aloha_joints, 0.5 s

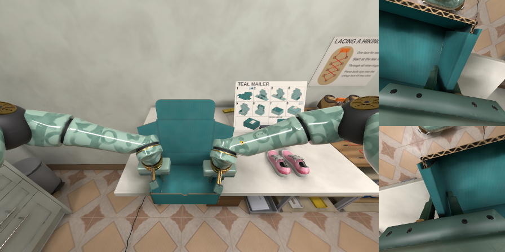R joints 103 23 -125 105 -121 66 -111, 453 -106 879, 15 0 -99, 1 100 0, 30. L joints 102 26 -124 103 -117 66 -118, 459 123 878, 10 -2 -99, 0 100 -2, 20. Torso joints 346. Base. Head 0 38. Camera 149 -1 1395, 79 0 -61, 0 -100 0
[1.778, 0.459, -2.160, 1.804, -2.044, 1.148, -2.057, 0.18, 1.802, 0.393, -2.188, 1.836, -2.103, 1.145, -1.929, 0.27, 0.346, 0.000, 0.000, 0.000, -0.002, 0.662]

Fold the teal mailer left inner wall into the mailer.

[1.764, 0.451, -2.175, 1.801, -2.079, 1.141, -2.028, 0.01, 1.802, 0.393, -2.188, 1.834, -2.104, 1.144, -1.929, 0.27, 0.346, 0.000, 0.000, 0.000, 0.000, 0.664]
